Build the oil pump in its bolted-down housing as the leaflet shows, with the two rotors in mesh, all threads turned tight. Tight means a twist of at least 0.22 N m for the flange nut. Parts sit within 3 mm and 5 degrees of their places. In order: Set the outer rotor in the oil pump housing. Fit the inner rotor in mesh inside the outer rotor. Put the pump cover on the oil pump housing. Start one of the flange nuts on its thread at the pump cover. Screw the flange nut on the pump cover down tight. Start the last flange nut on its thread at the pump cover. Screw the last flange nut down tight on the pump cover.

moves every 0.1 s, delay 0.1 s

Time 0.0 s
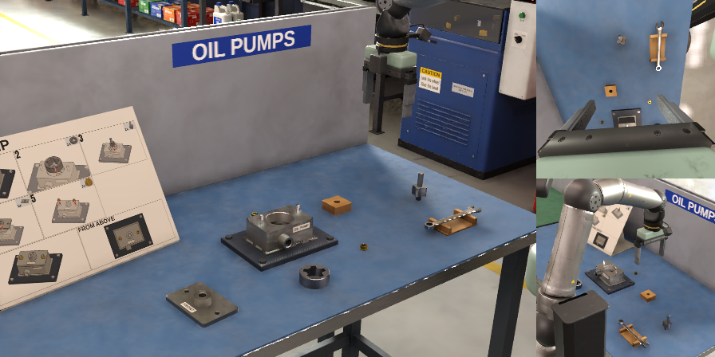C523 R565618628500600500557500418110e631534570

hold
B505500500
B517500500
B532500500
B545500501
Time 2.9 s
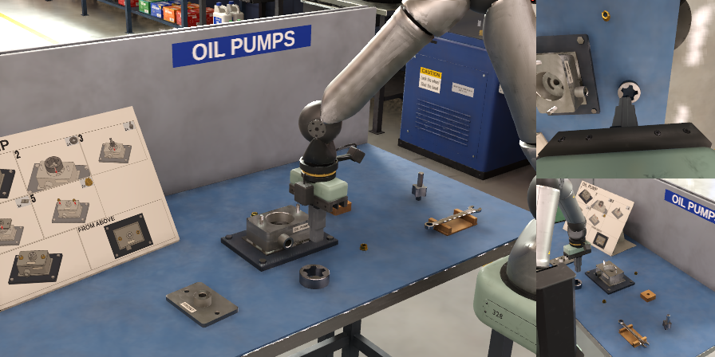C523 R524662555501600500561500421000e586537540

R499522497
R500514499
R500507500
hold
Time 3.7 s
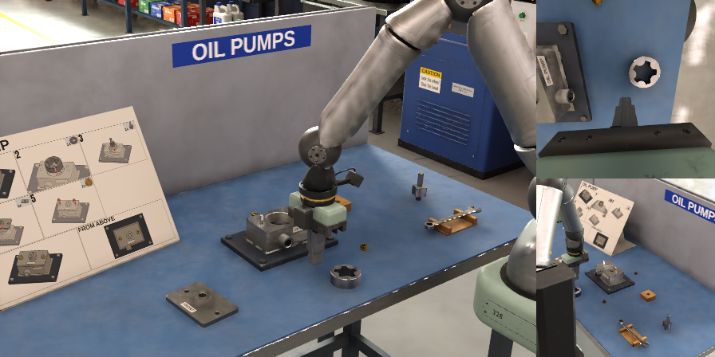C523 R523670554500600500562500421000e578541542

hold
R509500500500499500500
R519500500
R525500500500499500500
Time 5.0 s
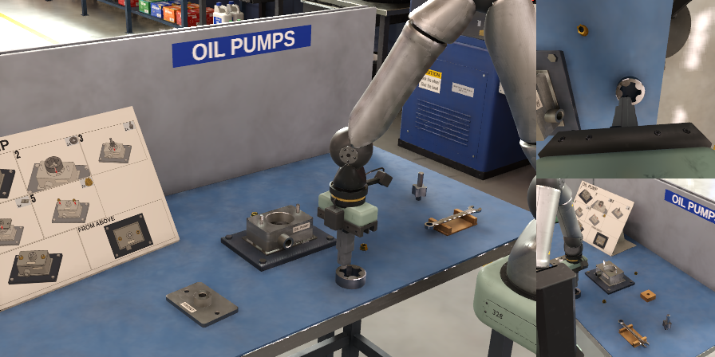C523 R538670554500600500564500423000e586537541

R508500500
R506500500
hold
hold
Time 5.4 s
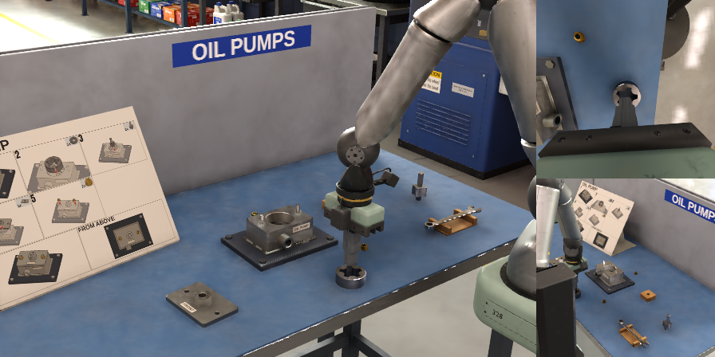C523 R541670554500600500563500423000e588536540

hold
R501504500
R502508500500501500500
R501512500
R500514500
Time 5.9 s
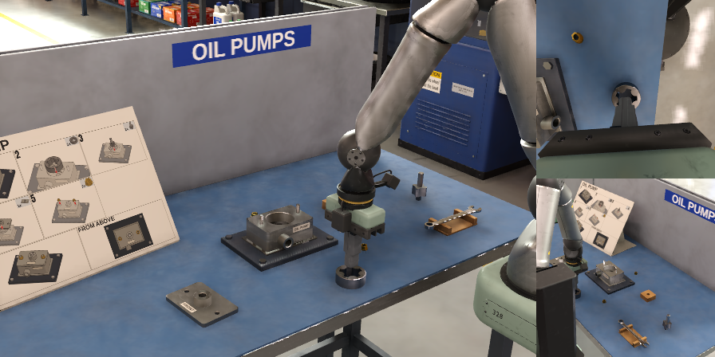C523 R541672554500600500563500422000e587536541

R500513500
R500511500500500500515
R500507500
hold
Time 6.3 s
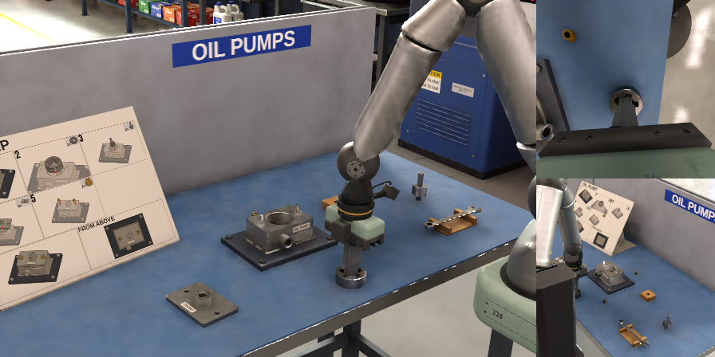C523 R541678554500600500563500422008e582539543

hold
R501494500
R500483500
R499470501500502500500
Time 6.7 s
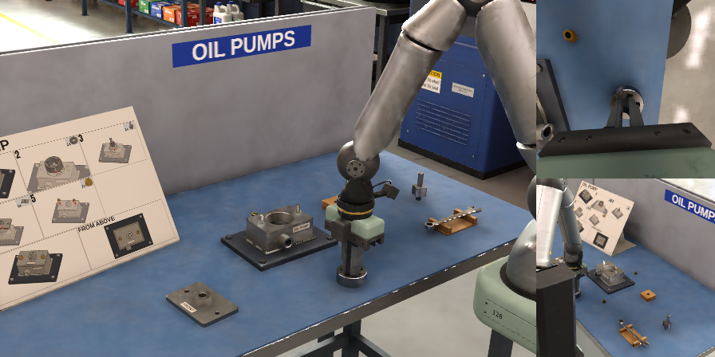C523 R541676554500600500563500422010e583539542

R498461502500505500500
R493458507500507500500
R487458514500508500500
R480467523500508500500
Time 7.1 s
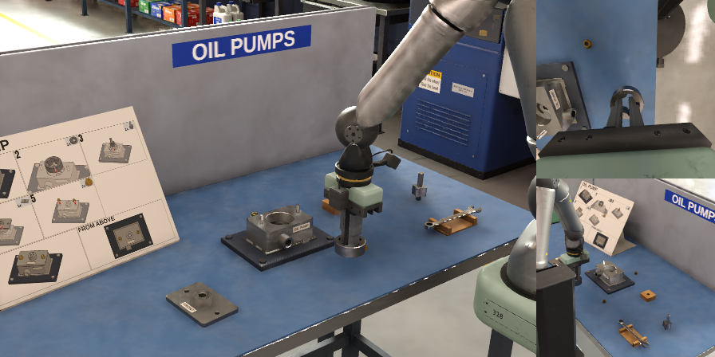C523 R539659556500600500556500417010e595533538

R474477530500508500500
R470488534500507500500
R468495536500507500500
R468499537500507500500
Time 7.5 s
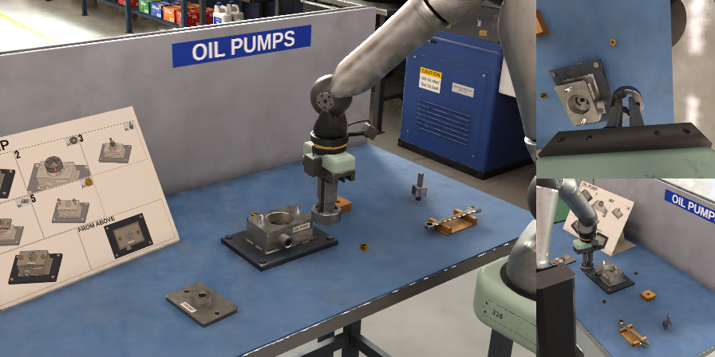C523 R527650569500600500546500411010e593534540

R468501536500506500500e474516522
R469504535500506500500
R471509533500507501500
R477516525501507501500
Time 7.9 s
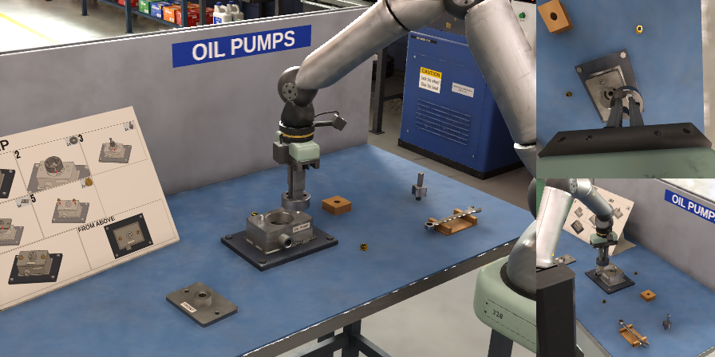C523 R514652586501600499537499407010e581541550

R485520516501506500500
R492518508500503500500
R497513503500502501500
R500505500
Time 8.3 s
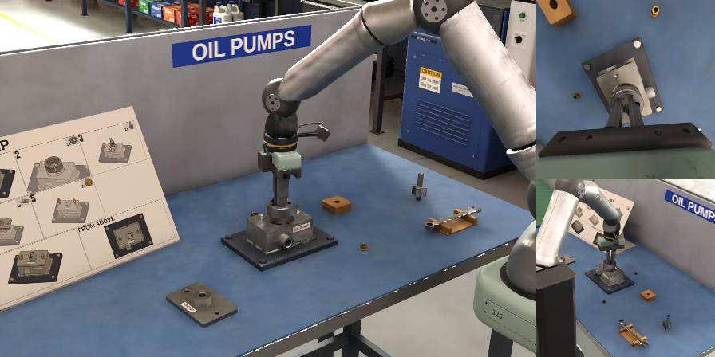C523 R508660592501600500530499405010e572549555

hold
hold
R500500500
hold
R500501500500499500500
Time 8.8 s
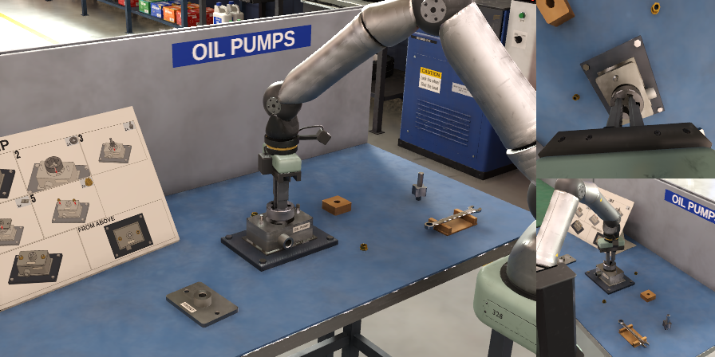C523 R508661592500600500529500404010e572549556

R500503500500498500500
R500507501500498500500
R500509501
R500510500
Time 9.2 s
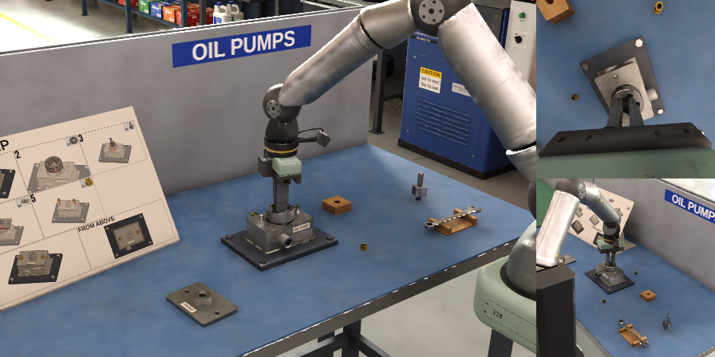C523 R508663592500600500532500405010e571550556

R500510500
R500510500
R500509500
hold
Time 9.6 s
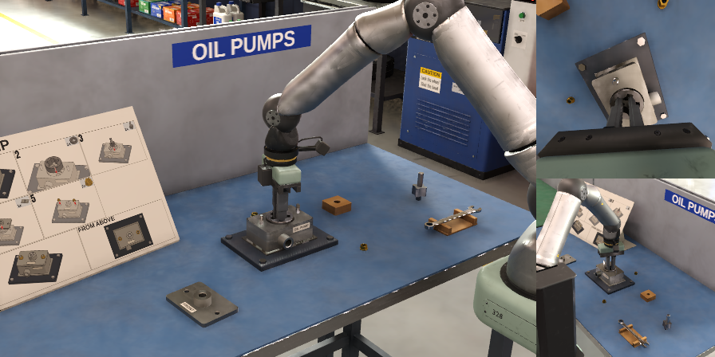C523 R508668592500600500532500405010e569552557

hold
R500502500
hold
R500502500500500500495
R500502500500500500495
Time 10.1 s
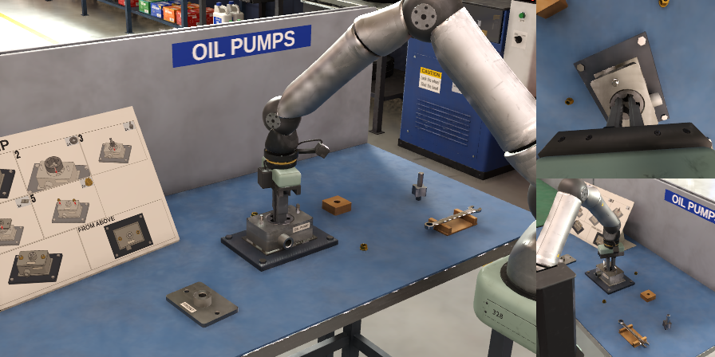C523 R508668592500600500532500405008e568552558

hold
hold
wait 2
R500489500
R502479500
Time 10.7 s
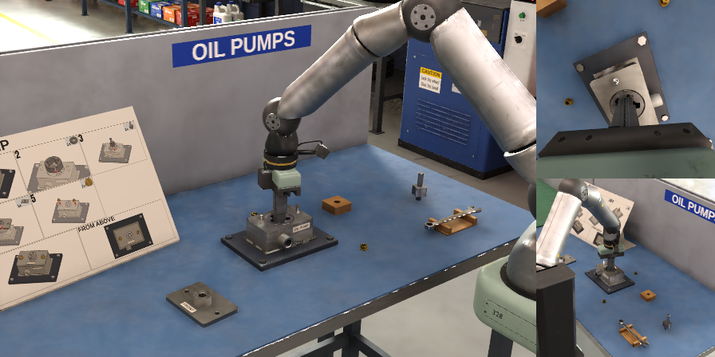C523 R508669592500600500532500405001e568552558

R508471505
R516469511500500500511
R528475519
R537485524500500499515
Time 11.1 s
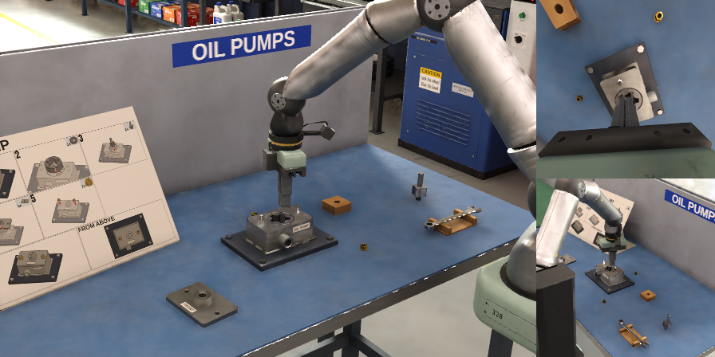C523 R511657594500600500532500405009e575547556

R540493528
R541497528500500500512
R542499528
R542500528
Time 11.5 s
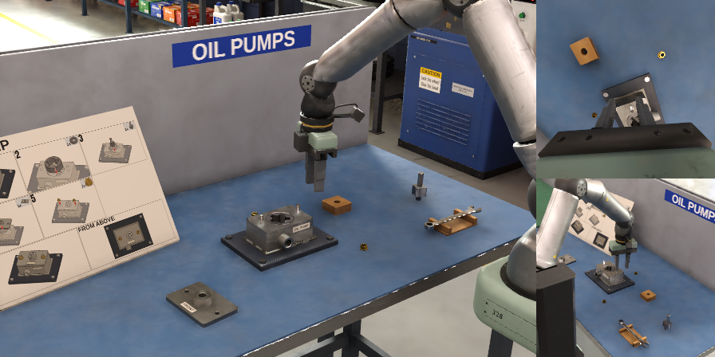C523 R528653606500600500532500405036e585542558

R542500528
R542500528
R542500528
R542500528
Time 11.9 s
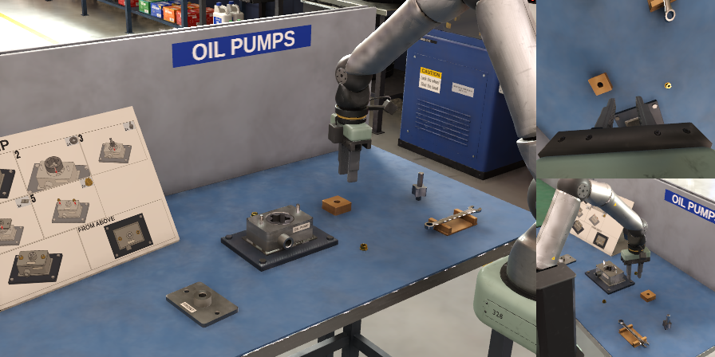C523 R547653618500600500532500405036e593540561

R542500528
R541500528
R541500528
R542500528
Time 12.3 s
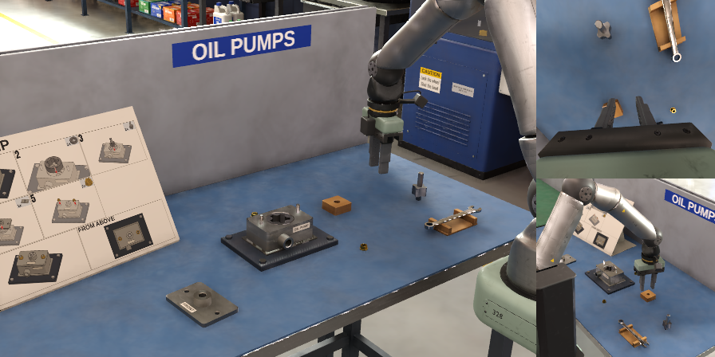C523 R566653630500600500532500405036e599540566

R541502528
R540504527
R535507523
R528510518
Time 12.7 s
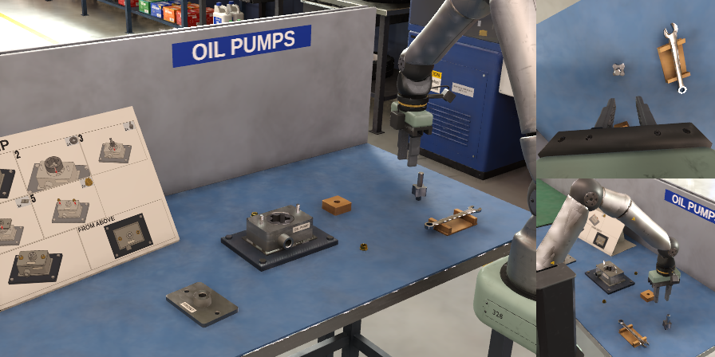C523 R584654642500600500532500405036e604542572

R516512511
R507511505
R502507501
hold
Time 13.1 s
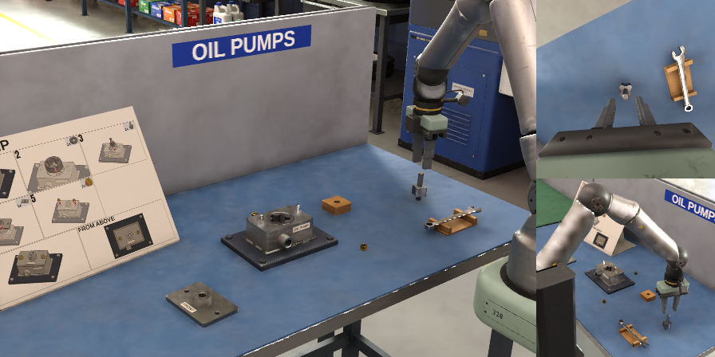C523 R593659648500600500532500405036e606544577

hold
R500503500
R500507500
R500510500
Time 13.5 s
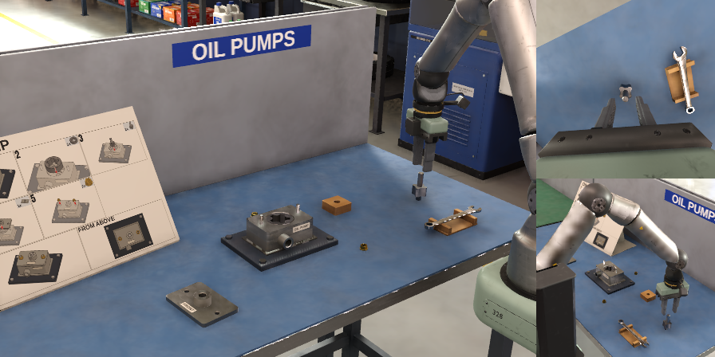C523 R593660648500600500532500405036e606545578

R500512500
R500516500
R500519500
R500516500
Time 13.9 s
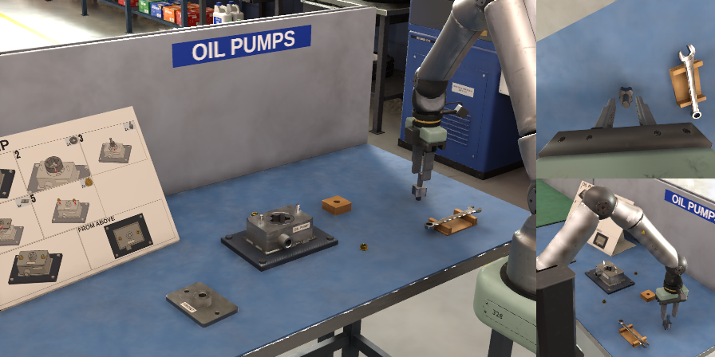C523 R593666648500600500532500405036e605547581

R500511500
R500505500
R500502500
hold
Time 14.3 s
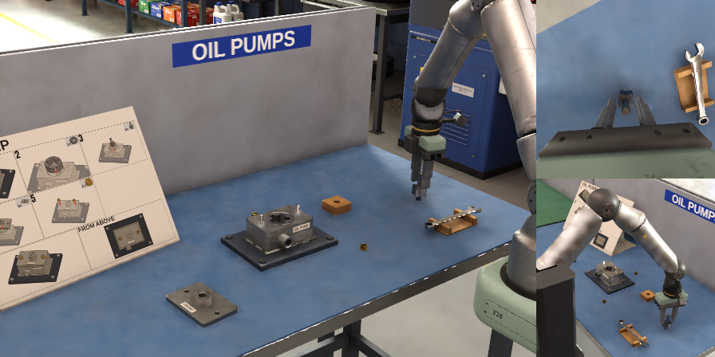C523 R593670648500600500532500405036e604549583

R500500500500500500464
hold
hold
hold
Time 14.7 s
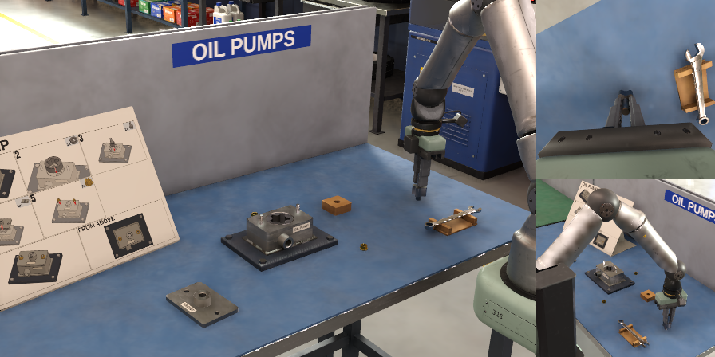C523 R593670648500600500532500405012e604549583

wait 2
R500490500
R500478500
R499466499500498500500
R496458497500496500500
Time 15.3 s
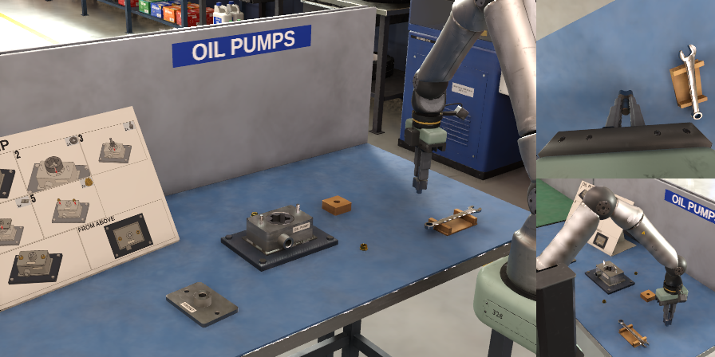C523 R593664648500600500532500405012e605547581

R488456492500495500500
R479459486500495500500
R469470480499495500500
R463482475499495500500
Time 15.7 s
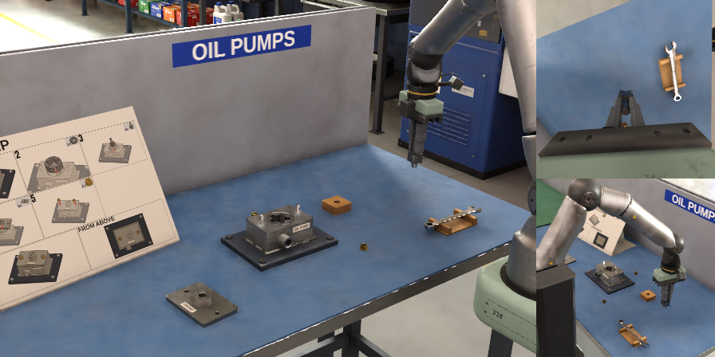C523 R586646643500600500539500408012e607540570

R460492472500495500500e495494485
R458497471500496500500e494496488
R458499472500496500500
R457500472500496500500
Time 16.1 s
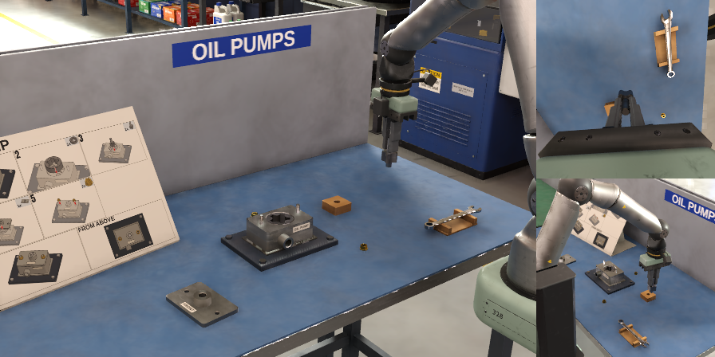C523 R568643631500600500545500411012e604537563

R458500471500496500500
R458500471500496500500
R458499472500495501500
R458499472500495501500
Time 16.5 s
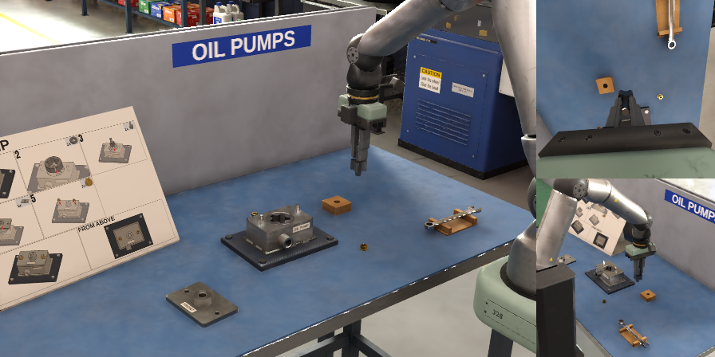C523 R549643618501600500551500414012e599537559

R458500472500496500500
R458500471499496500500
R458500471499496500500
R458501471500496500500
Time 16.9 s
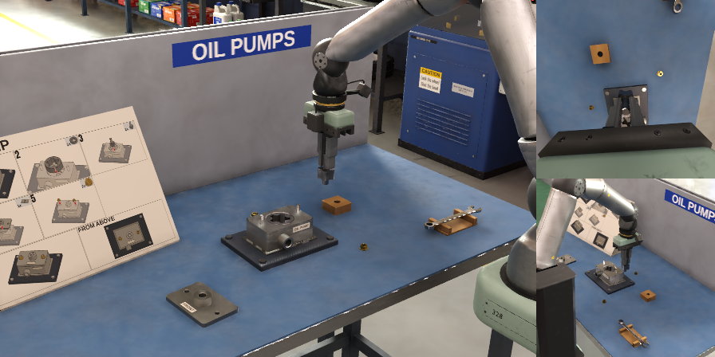C523 R530643606500600500557500418012e592539557

R458505472500495500500
R461509474500495501500
R470517480500496501500
R480522486500496500500
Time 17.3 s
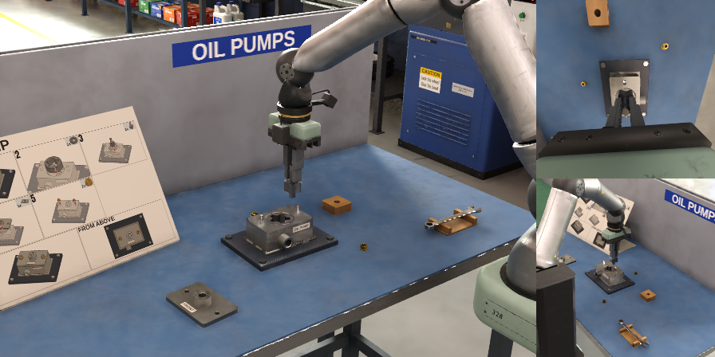C523 R512646594500600500562500422012e582542556

R489520493500497500500
R497514497
R500507500
hold
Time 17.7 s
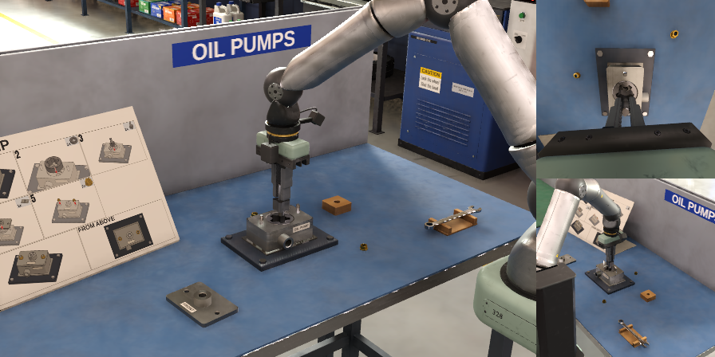C523 R508654591500600500565500424012e576546557

hold
R501499500
hold
R500501501500499500500
R500504501
R500507501
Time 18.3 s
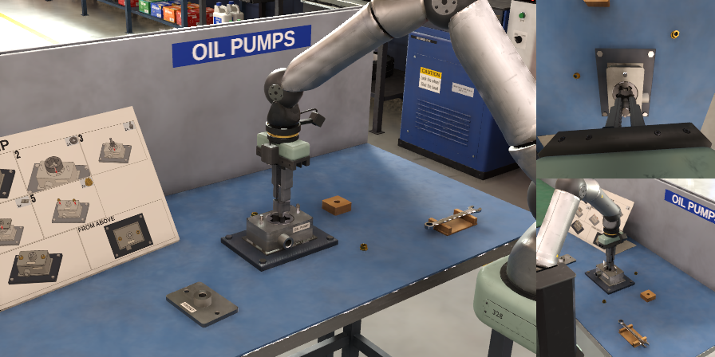C523 R508654592500600500565500424012e576547557

R500510500
R500511500
R500511500
R500511500
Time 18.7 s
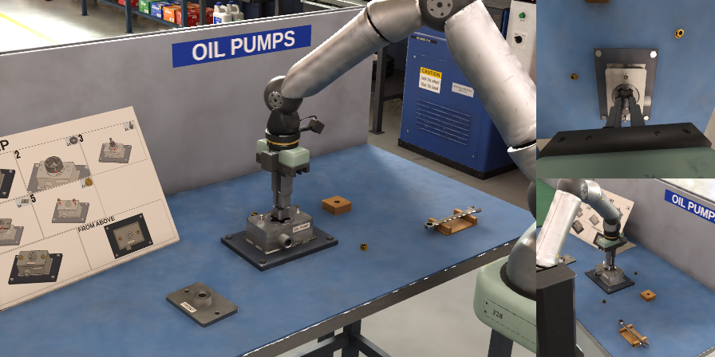C523 R508659592500600500566500424012e574548558

R500511500
R500510500
R500508500
R500505500
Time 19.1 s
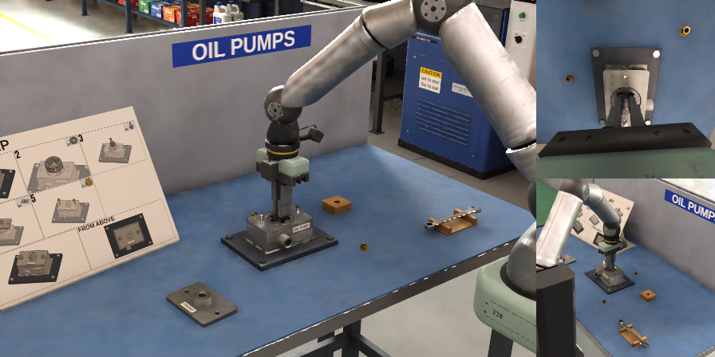C523 R508664592500600500566500424012e572550559

hold
hold
R500501500500500500516
hold
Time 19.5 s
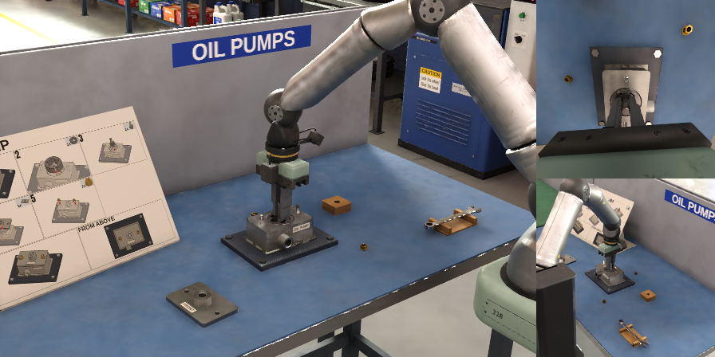C523 R508665592500600500566500424017e572550560

hold
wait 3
R500490500
R500480499
R496474492500503500500
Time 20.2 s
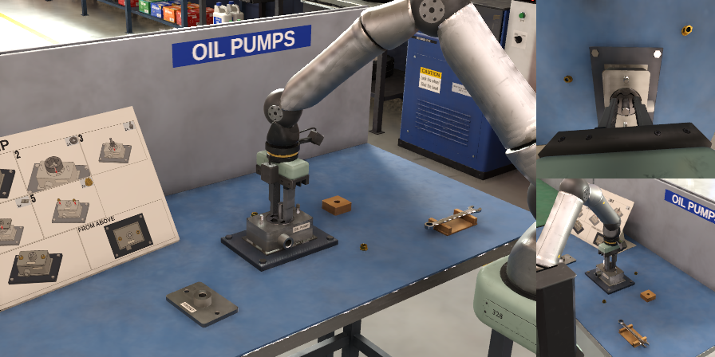C523 R508663592500600500566500424028e573550559

R490475484500507500500
R482483472500510500500e499496486
R477492461500512500507e492500485
R475498457500513499500
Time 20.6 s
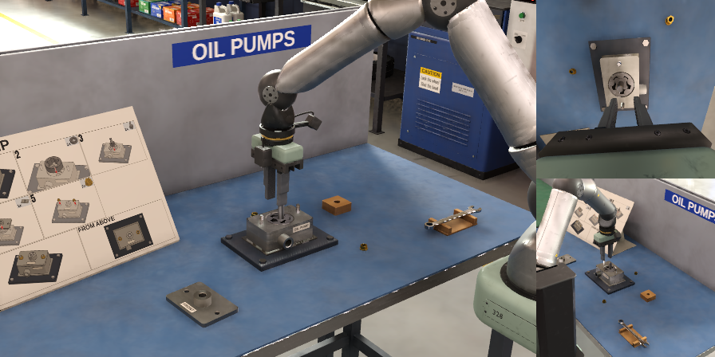C523 R504653585500600500558500419028e574547554

R474499457500512500511
R474500457500512500500
R474500456500512500508
R474501456500512500500
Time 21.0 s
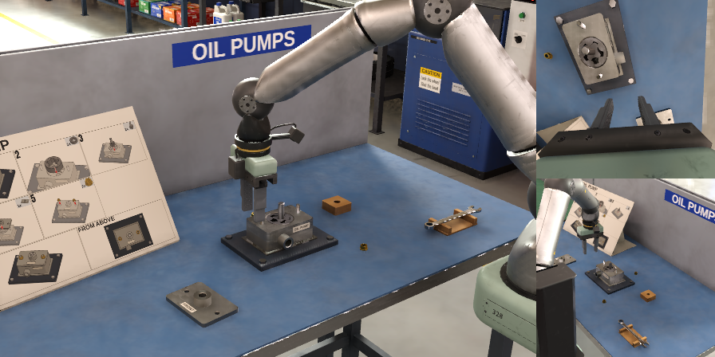C523 R492653566500600500541500409044e568548546

R475501457500512500500
R475502457499513500500
R475506458499513501500
R477516462500514501500
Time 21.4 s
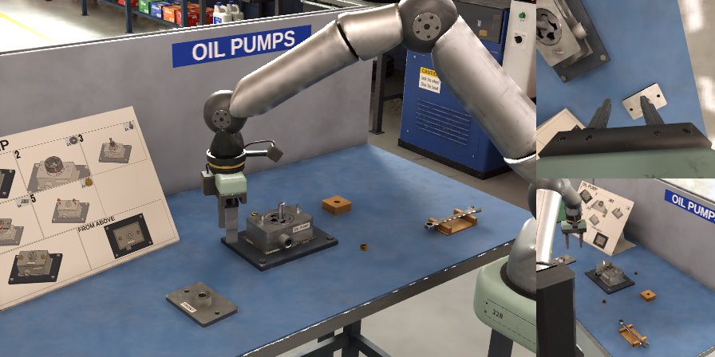C523 R481653547501600500523500403052e560553537

R480525466500515500500
R487530477500514500500
R493531489500511500500
R497524496500507501500
